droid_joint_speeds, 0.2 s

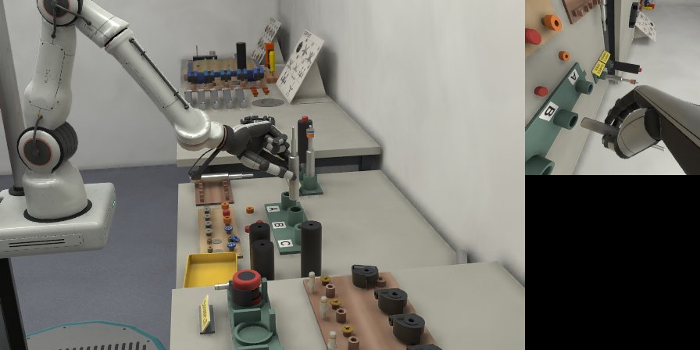R joints 13 9 134 -40 -45 -28, 671 -32 158, 81 -31 -49, 36 93 0, 19, tips 22 47 176, 34 87 177, 10 87 178, -14 61 80, -31 59 73. Torso joints 397. Base. Camera 428 -1482 701, 11 93 -35, 99 -12 -3

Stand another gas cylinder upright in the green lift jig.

[0.01, 0.22, 0.03, 0.43, -0.25, -0.38, 0.97, 0.000, 0.000, 0.000, 0.000, 0.000, 0.000, 0.000, 0.000, 0.000, 0.000, 0.000, 0.000, 0.000, 0.000, 0.000, 0.000, 0.000, 0.000, 0.00]
